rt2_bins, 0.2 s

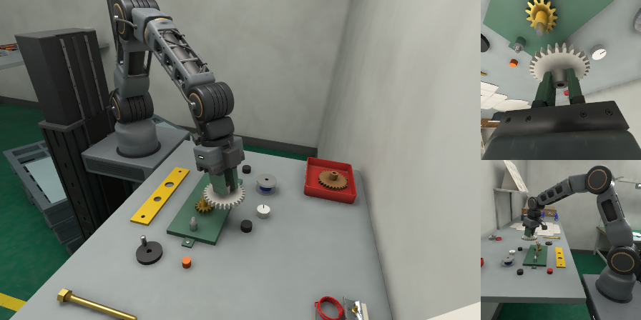R 487 -295 117, 22 -13 -97, 50 87 0, 23. Base. Camera 621 -750 482, -19 83 -53, 97 25 5

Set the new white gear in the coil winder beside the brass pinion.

0 109 157 141 128 127 137 255 128 128 128
